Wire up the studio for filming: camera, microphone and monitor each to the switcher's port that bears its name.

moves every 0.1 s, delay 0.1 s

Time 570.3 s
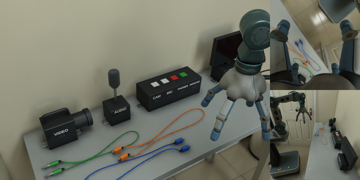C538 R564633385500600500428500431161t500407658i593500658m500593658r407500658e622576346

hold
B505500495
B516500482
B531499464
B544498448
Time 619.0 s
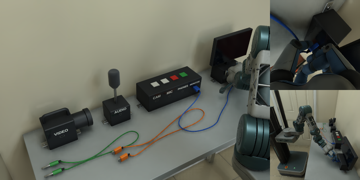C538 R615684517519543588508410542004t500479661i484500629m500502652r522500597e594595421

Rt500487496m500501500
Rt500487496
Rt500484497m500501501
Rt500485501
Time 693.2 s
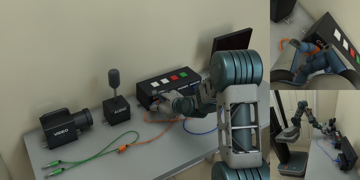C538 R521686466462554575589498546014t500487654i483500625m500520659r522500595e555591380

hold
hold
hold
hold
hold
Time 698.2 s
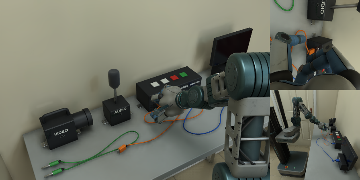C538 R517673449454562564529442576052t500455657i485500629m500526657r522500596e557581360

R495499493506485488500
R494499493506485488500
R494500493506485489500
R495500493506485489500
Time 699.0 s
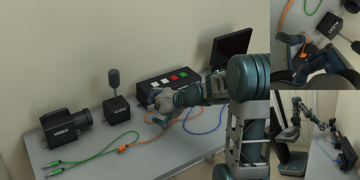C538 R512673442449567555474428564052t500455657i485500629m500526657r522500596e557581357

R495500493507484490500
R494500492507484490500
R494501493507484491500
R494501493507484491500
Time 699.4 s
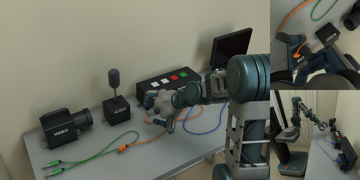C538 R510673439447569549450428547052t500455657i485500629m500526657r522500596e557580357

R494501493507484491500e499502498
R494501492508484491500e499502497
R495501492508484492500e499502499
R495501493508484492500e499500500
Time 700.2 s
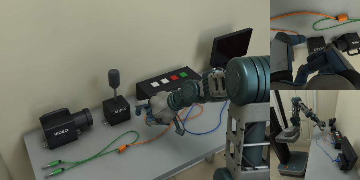C538 R505674433443573539421439500052t500455657i485500629m500526657r522500596e556581356

R494502493509483493500e499500501
R494502493508483494500e499501503
R494502493508483494500e499501502
R495502493508483494500e499501502
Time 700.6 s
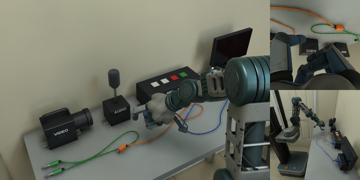C538 R502675429442574534419448473052t500455657i485500629m500526657r522500596e556581356

R494502493509483494500e498501501
R494502493509483494500e498501501
R494502493508483495500e499501502
R495502493508482495500e499501503
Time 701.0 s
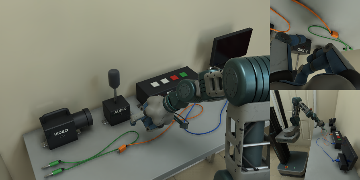C538 R500676426441575529425461448052t500455657i485500629m500526657r522500596e555582357

R495502493509482495500e498501502
R495502493509483495500e498501501
R494503493509483496500e498502502
R494503493509483496500e498502503
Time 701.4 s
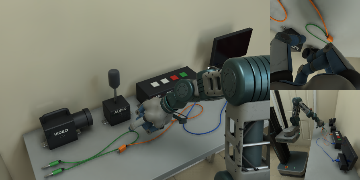C538 R498677423440576523439474426052t500455657i485500629m500526657r522500596e555582358

R494503493509483497500e498502503
R494503493508482497500e498502504
R495503494508482497500e498503504
R495503494509482497500
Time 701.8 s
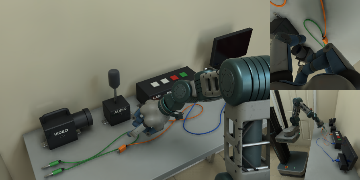C538 R495678420438577518456486411052t500455657i485500629m500526657r522500596e554583359

R495504493509483497500
R494504493509483498500
R494504494509482498500
R495504494509482498500
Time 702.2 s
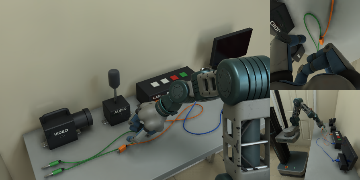C538 R493679417438577511483501401052t500455657i485500629m500526657r522500596e553584361

R495505494509483499500
R495506494510483499500
R495506495510482499500
R496506495509482499500
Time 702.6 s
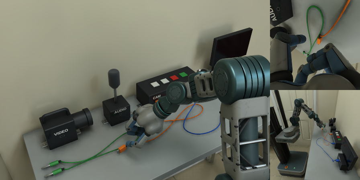C538 R490682414437578506509515402052t500455657i485500629m500526657r522500596e553586363

R497507496509483500500
R497508497509484500500
R497506498507487500500
R499504499504490500500e507528488
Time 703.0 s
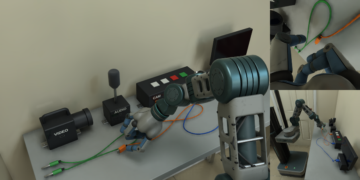C538 R489685412437578501533528410052t500455657i485500629m500526657r522500596e552587367

R501502498502495500500e507523490
hold
hold
hold
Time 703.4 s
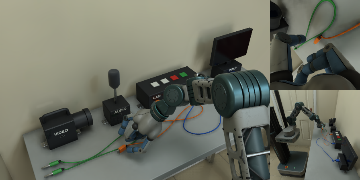C538 R489686412437578498541531414052t500455657i485500629m500526657r522500596e553595364

hold
hold
Rt500506501m500491501
Rm500485497
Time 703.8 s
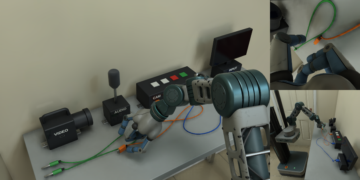C538 R489686412437578498541531414052t500455657i485500629m500526657r522500596e553595364

Rt500505500m500484495
Rm500482492
Rm500484492
Rm500486494
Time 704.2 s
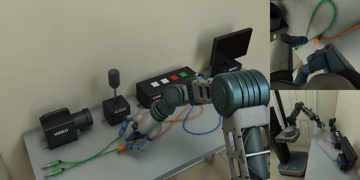C538 R489686412437578498541531414030t500461657i485500629m500510653r522500596e553595364

hold
Rm500496498
hold
hold
R500510501501499500500e500508503
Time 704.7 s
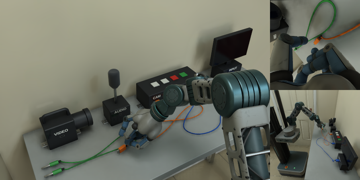C538 R489686412437578498541531414018t500461657i485500629m500499648r522500596e553595364

R500519501501498500500e502520504
R500521500500498500500e503522503
R500518500e502518503
R500514501e501511502
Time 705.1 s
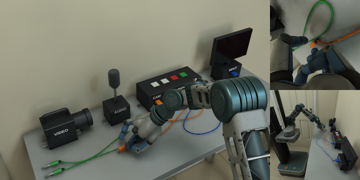C538 R488692412437578497543531415018t500461657i485500629m500499648r522500596e554601365

R500510501e501509501
Re500504501
hold
R500500500
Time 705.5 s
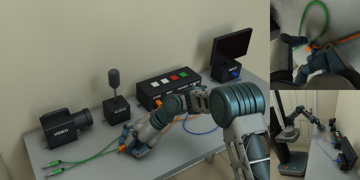C538 R489696412437578497543531415018t500461657i485500629m500499648r522500596e554605366

hold
hold
Rt500506503m500496497
hold
Rt500508502
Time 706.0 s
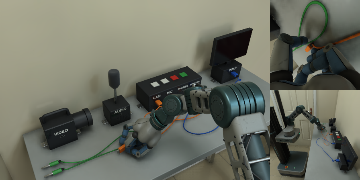C538 R489696412437578497543531415017t500462658i485500629m500498648r522500596e554605366

Rt500512499
Rt500514497
Rt500514497
Rt500515495m500494495
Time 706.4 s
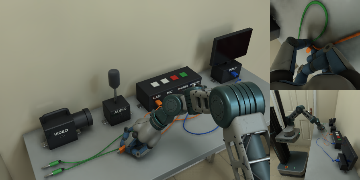C538 R488696412437578497543531415006t500474660i485500629m500498648r522500596e554605366

Rt500516494m500491493
Rt500516494
hold
hold
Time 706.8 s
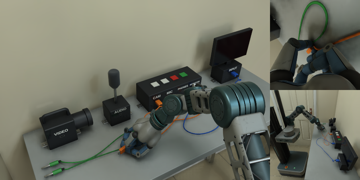C538 R488696412437578497543531415004t500477660i485500629m500500648r522500596e554605366

R503499495500505500500m500483486
R506499490500510500500m500483485
R508500488500512500500e504485482
R507501491500510500500m500483485e501485488
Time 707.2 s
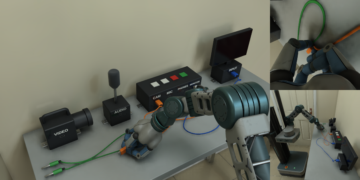C538 R490696411437578501537532413003t500477660i485500629m500499648r522500596e555602362

R504501496500506500500e500489493
R501500498
hold
hold
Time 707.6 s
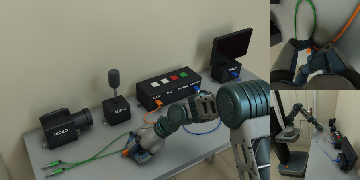C538 R491696408437577508528532409003t500477660i484500629m500499647r522500596e556598359

hold
R500503500
R500505500
R500503500
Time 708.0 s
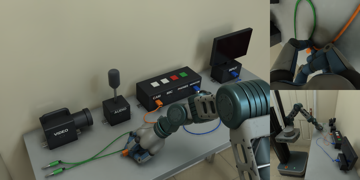C538 R491696408437577508528532410003t500477660i484500628m500498647r522500596e556598359

R500502500
R500501500
hold
hold
Rt500484499m500507506
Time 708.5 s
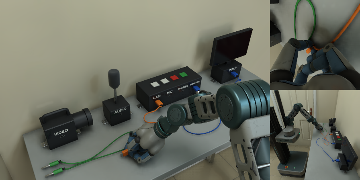C538 R491696408437577508528532410003t500477660i484500628m500498646r522500596e556598359

Rt500487496m500509507
Rt500487495m500510508
Rt500486497m500506505
R500501500t500492502m500506505
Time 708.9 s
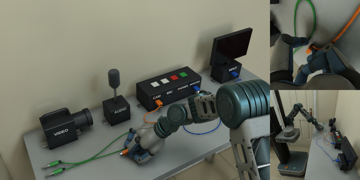C538 R491696408437577508528532410020t500463656i485500629m500502650r522500596e556598359

Rt500497503
Rm500506504
Rt500502501m500506503
Rm500506502
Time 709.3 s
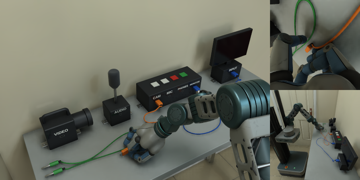C538 R492696409437577508528532409025t500458659i485500629m500502651r522500596e556598359

Rm500506501
Rm500505501
hold
Rm500503502
R500501500500499500500m500502503
R501502500500497500500m500501504
R501502500500496500500m500499503
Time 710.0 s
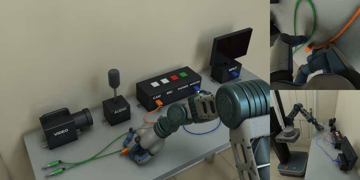C538 R491697408437577507529532410025t500458659i485500629m500502649r522500596e556598359

R500502501500496500500
Rm500502503
R500502501m500505503
Rm500508503
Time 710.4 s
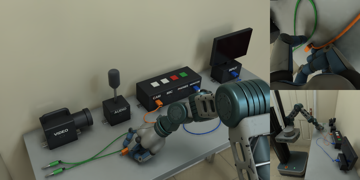C538 R492697408437577505533532411022t500458659i485500629m500499650r522500596e556599361

Rm500510503
Rm500511502
Rm500512503
Rt500519501m500502502
Rt500522499m500499503
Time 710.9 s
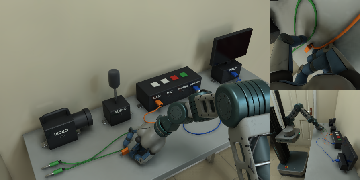C538 R492697409437577505533532411026t500459659i485500629m500503648r522500596e556599361

Rt500523497m500489496
Rt500527492m500488494
Rt500527490m500485490
Rt500528488m500483487
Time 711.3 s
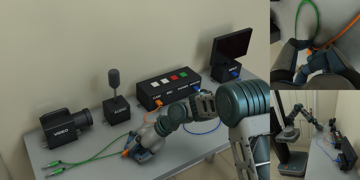C538 R492696409437577505533533411004t500478660i485500629m500501650r522500596e556599361

hold
hold
hold
hold
R499504497499503499500
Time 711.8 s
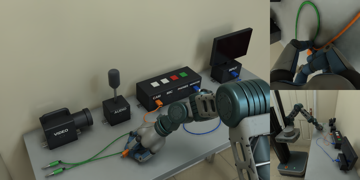C538 R492696409436577505533533411003t500480660i485500629m500502651r522500596e556599361

R499504497499508499500
R499504496499512499500
R499504496499515499500
R499504497499513499500e494491490
